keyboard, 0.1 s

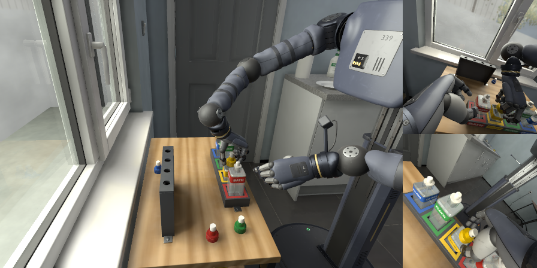R 126 450 712, 0 100 0, 91 0 41, 45, tips 14 17 124, 24 77 126, 7 77 125, -10 40 66, -21 39 60. L 192 376 559, -36 57 74, 90 0 44, 16, tips 15 -25 124, 15 -69 125, 6 -43 74, -10 -40 66, -22 -39 60. Camera 556, 2 44 90, 100 -3 0

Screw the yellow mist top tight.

R> x3 thumb 0 3 0 index 0 -3 0 middle 0 -2 0 L> x1
